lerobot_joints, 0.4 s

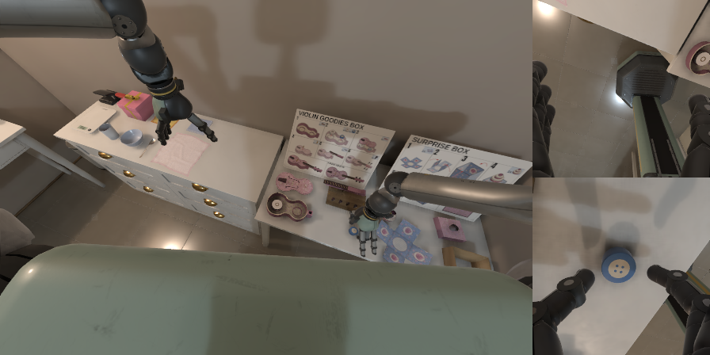R joints 68 62 -113 105 -57 -17 -63, 338 -365 37, -13 -3 -99, -97 -22 13, 50, tips 0 -35 145, 23 100 131, 0 32 147, -23 100 131. L joints 130 44 -126 112 -74 23 -118, 494 263 394, 0 0 -100, 0 -100 0, 126, tips 0 76 145, 23 -74 147, 0 -74 147, -23 -74 147. Torso joints 868. Base. Camera 122 3 798, 51 3 -86, 6 -100 0
{"right_j1.pos": 68.0, "right_j2.pos": 62.2, "right_j3.pos": -113.3, "right_j4.pos": 105.2, "right_j5.pos": -57.4, "right_j6.pos": -17.1, "right_j7.pos": -62.7, "right_grip.pos": 39, "right_thumb_x.pos": 0.0, "right_thumb_y.pos": -34.9, "right_thumb_z.pos": 144.8, "right_index_x.pos": 23.0, "right_index_y.pos": 100.0, "right_index_z.pos": 131.5, "right_middle_x.pos": 0.0, "right_middle_y.pos": 32.4, "right_middle_z.pos": 146.5, "right_ring_x.pos": -23.0, "right_ring_y.pos": 100.1, "right_ring_z.pos": 131.4, "left_j1.pos": 130.0, "left_j2.pos": 44.3, "left_j3.pos": -126.1, "left_j4.pos": 112.4, "left_j5.pos": -73.7, "left_j6.pos": 23.0, "left_j7.pos": -117.5, "left_grip.pos": 100, "left_thumb_x.pos": 0.0, "left_thumb_y.pos": 75.7, "left_thumb_z.pos": 144.9, "left_index_x.pos": 23.0, "left_index_y.pos": -74.0, "left_index_z.pos": 146.6, "left_middle_x.pos": 0.0, "left_middle_y.pos": -74.0, "left_middle_z.pos": 146.6, "left_ring_x.pos": -23.0, "left_ring_y.pos": -74.0, "left_ring_z.pos": 146.6, "t1.pos": 867.9, "forward.pos": 0.0, "left.pos": 0.0, "turn_left.pos": 0.0}

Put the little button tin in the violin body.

{"right_j1.pos": 66.2, "right_j2.pos": 61.0, "right_j3.pos": -113.6, "right_j4.pos": 103.0, "right_j5.pos": -55.2, "right_j6.pos": -17.3, "right_j7.pos": -63.9, "right_grip.pos": 40, "right_thumb_x.pos": 0.0, "right_thumb_y.pos": -35.1, "right_thumb_z.pos": 144.8, "right_index_x.pos": 23.0, "right_index_y.pos": 103.2, "right_index_z.pos": 128.4, "right_middle_x.pos": 0.0, "right_middle_y.pos": 32.7, "right_middle_z.pos": 146.5, "right_ring_x.pos": -23.0, "right_ring_y.pos": 103.2, "right_ring_z.pos": 128.4, "left_j1.pos": 130.0, "left_j2.pos": 44.3, "left_j3.pos": -126.1, "left_j4.pos": 112.4, "left_j5.pos": -73.7, "left_j6.pos": 23.0, "left_j7.pos": -117.5, "left_grip.pos": 100, "left_thumb_x.pos": 0.0, "left_thumb_y.pos": 75.7, "left_thumb_z.pos": 144.9, "left_index_x.pos": 23.0, "left_index_y.pos": -74.0, "left_index_z.pos": 146.6, "left_middle_x.pos": 0.0, "left_middle_y.pos": -74.0, "left_middle_z.pos": 146.6, "left_ring_x.pos": -23.0, "left_ring_y.pos": -74.0, "left_ring_z.pos": 146.6, "t1.pos": 867.9, "forward.pos": 0.0, "left.pos": 0.0, "turn_left.pos": 0.0}
